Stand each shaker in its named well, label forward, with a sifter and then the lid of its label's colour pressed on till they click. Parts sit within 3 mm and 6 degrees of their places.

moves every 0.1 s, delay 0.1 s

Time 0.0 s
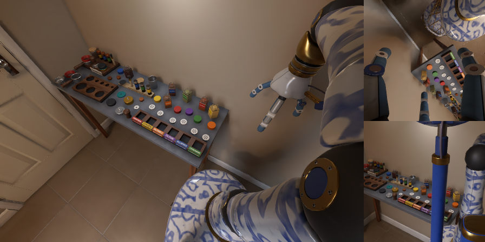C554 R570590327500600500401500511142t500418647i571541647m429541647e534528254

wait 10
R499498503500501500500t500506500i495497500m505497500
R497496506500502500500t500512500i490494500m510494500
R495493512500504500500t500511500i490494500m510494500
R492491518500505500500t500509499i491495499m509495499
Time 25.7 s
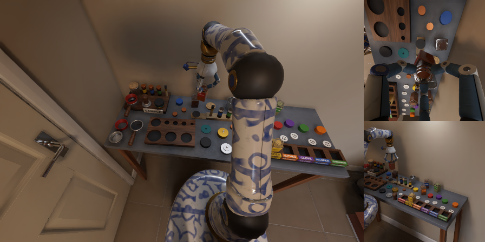C554 R527623389500600500550500587032t500475632i520511632m479512632e535544309

R531499473501495498500
R540499465501493498500
R545499461500492498500
R548499458500492498500
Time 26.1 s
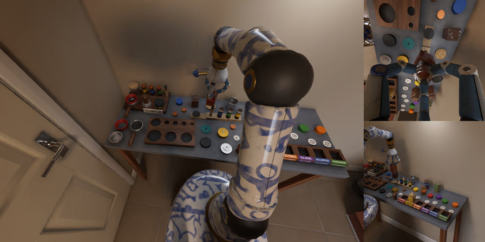C554 R541623377502600502542498591032t500475632i520511632m479512632e540536295

R547499459500492498500
R547499459500492498500
R547499459500492497500
R547499459500492497500
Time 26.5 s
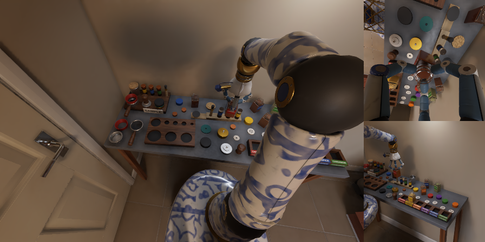C554 R561623359504600503531496595032t500475632i520511632m479512632e544531280

R547500459500492497500
R545500461500493498500
R542503464500493498500
R535513470500494498500
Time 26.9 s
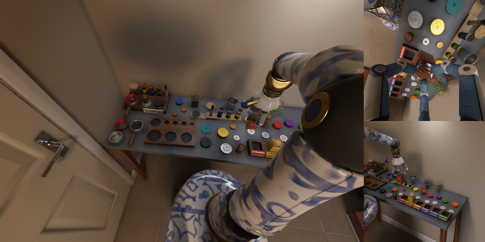C554 R581623342506600505519494598032t500475632i520511632m479512632e545529270

R526525478500496498500
R515536488
R507541495499499499500
R502533499
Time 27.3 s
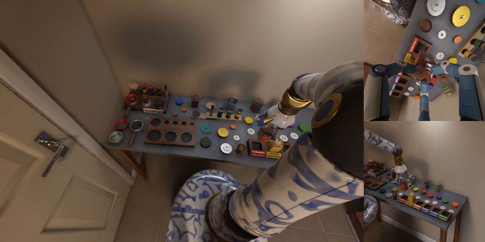C554 R591636334508600506514493599032t500475632i520511632m479512632e548529274

R500521500
R500510500
hold
R500500500
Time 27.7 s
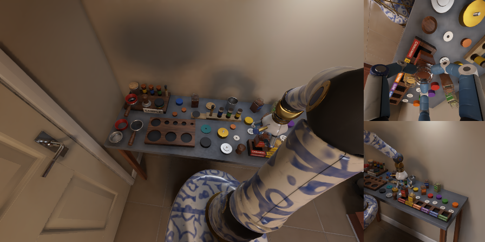C554 R591644333508600505513494599032t500475632i520511632m479512632e549530278

Ri484491490m515488489
hold
hold
hold
R499500498501503500500
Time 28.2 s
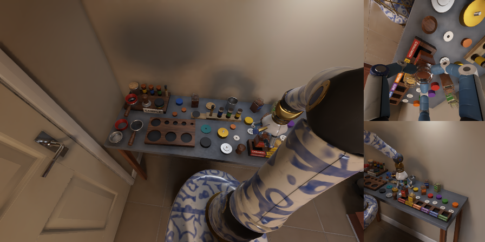C554 R591644333508600505513494599032t500475632i520511632m479512632e549530278

R499502495501505501500
R499505496500504501500
R500507498
R500507499500501500500
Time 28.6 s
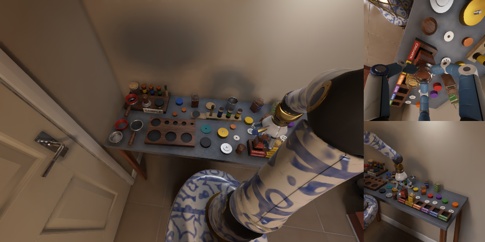C554 R591646332508600505518493598032t500475632i520511632m479512632e549530278

R500505499
R498502499
R497500498
R498501499500500501500
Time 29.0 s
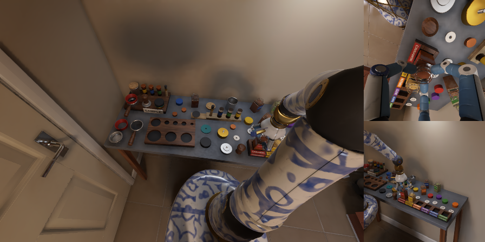C554 R590648331508600506519493598032t500475632i520511632m479512632e549531279

R500504500499500502500
R503507502497500503500
R504508503497500504500
R503508503497500505500
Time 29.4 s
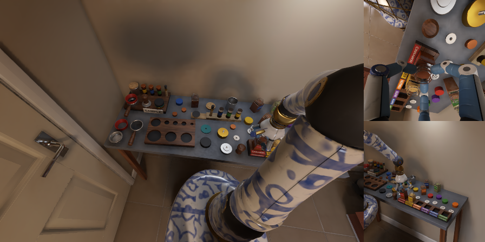C554 R591650332505600503519496598032t500475632i520511632m479512632e552532283

R503507502497500504500
R502506501
R501504501
hold
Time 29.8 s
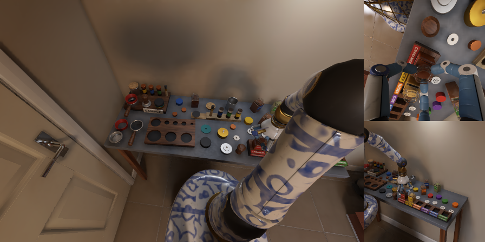C554 R592653332500600500519500598032t500475632i520511632m479512632e554534287

R500501500
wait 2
R500500500t500511493i488492492m512490492
Rt500504498i496497498m504496498
Rt500499500i500500501m500500501
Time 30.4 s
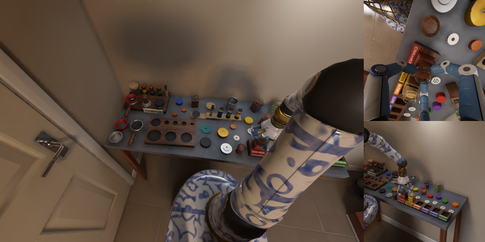C554 R592653333500600500519500598033t500474632i520511632m479512632e554534287

Rt500499500i501501500m499501500
Rt500498500i502501500m499501500
R500500500t500498499m498501499
Rt500495501i506503500m495503500
Rt500496501i506503500m494503500
R500497500m496502500
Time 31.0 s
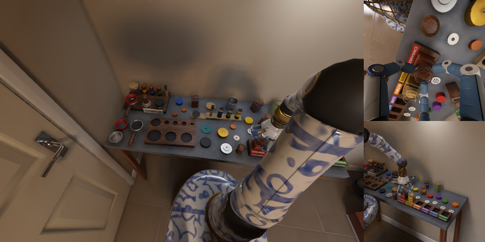C554 R592653333500600500519500598043t500469632i524514632m475514632e554534287

R500491500i502502500m499501500
R502483503500498500500
R506474511500493500500
R512472521500486500500
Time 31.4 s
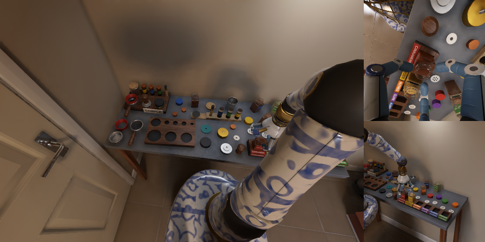C554 R592648334500600500517500599048t500468633i527516632m472516632e553533284

R520482533500478500500
R527492544500472500500
R530499552500467500500
R531503553500466500500
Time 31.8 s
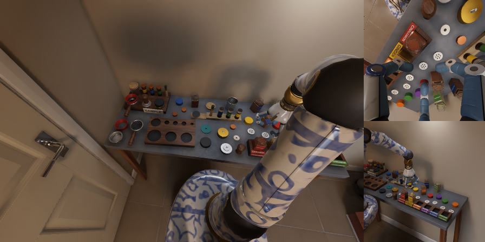C554 R602641350500600500482500598048t500468633i528516632m472516632e561539296

R529509548501469500500
R524512540501474499500
R517512528501481499500
R509509517501489499500
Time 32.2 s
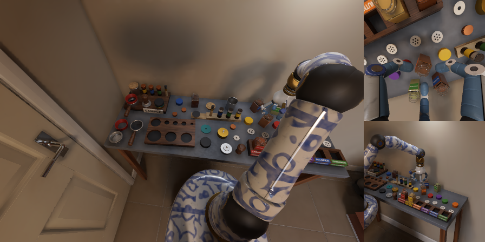C554 R613645369499600499442501581048t500468633i528516632m472516632e571551308

R504505507
R501502502501499500500
hold
hold
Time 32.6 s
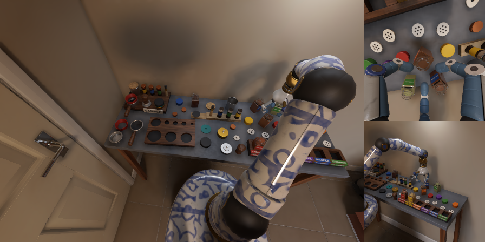C554 R614647372499600500437500577048t500468633i528516632m472516632e572553310

hold
R500504499
R501509499
R501516499
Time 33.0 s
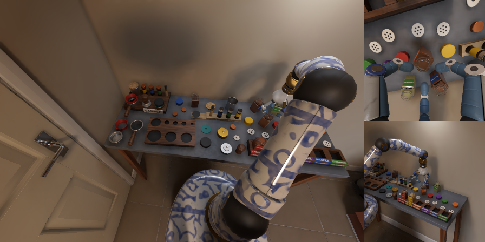C554 R615650372500600500437500577048t500468633i528516632m472516632e572553310

R500521500
R500518500
R500512500
R500506500
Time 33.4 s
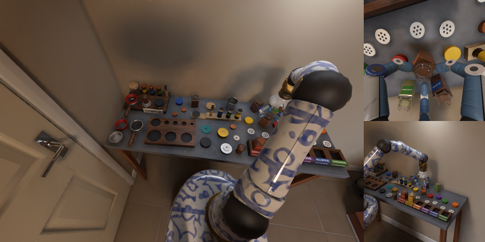C554 R615656371500600500437500577048t500468633i528516632m472516632e574556312

R500502500
hold
Rt500503500i498499501m502499500
Rt500508500i493496501m507496500
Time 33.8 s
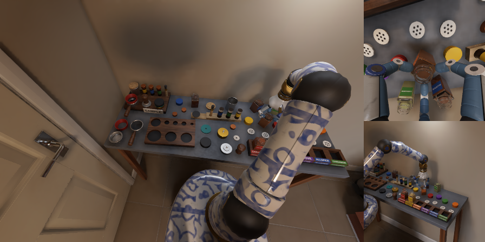C554 R615657371500600500437500577047t500468633i527516632m473516632e574556312

Rt500505500i495497500m505497500
Rt500501499i497498498m504497498
Rt500505496i492495494m510494493
Rt500510494i487492491m515492490
